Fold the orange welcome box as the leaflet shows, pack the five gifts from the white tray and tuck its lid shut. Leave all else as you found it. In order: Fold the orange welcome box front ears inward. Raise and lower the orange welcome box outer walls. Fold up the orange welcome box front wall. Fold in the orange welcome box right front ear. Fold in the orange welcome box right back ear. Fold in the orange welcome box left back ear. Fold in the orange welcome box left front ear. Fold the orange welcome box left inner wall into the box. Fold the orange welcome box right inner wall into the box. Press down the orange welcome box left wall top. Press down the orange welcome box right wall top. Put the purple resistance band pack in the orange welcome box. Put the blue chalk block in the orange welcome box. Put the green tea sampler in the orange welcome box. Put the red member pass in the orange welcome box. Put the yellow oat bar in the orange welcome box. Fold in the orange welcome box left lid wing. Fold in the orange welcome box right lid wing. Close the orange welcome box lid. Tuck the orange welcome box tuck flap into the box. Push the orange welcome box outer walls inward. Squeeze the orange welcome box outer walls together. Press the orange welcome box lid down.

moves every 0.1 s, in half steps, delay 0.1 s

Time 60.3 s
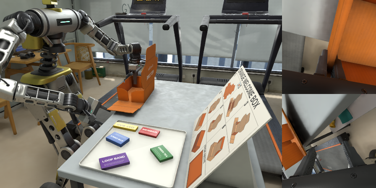C522 R459620471553562558459579454060e368558416 L491610557501600500471500404009e451565616

R516432526507484493500
R522436532509480494500
R527442538509476494500
R530452548508478496500
R532462556508480496500
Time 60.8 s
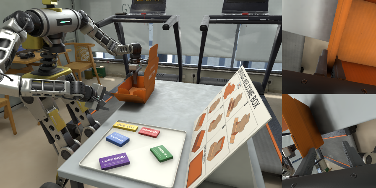C522 R464604480544554571472584453060e374558416 L491610557501600500472501404009e451565616

R531474565507484497500
R529482568506486499500e554520520
R529486568504488501500e555518523
R530484566504488501500e554518527
R525484566499488502500e556512528
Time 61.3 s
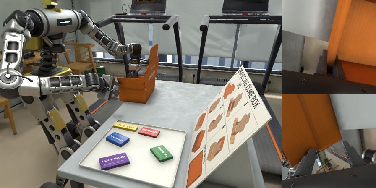C522 R472598497535550579480586454060e388564422 L491610557501600500471501404009e451565616

R524484560493488503500e559502523
R518488551485490507500
R511498534476494510500
R506504516468498512500
R505506511465500512500
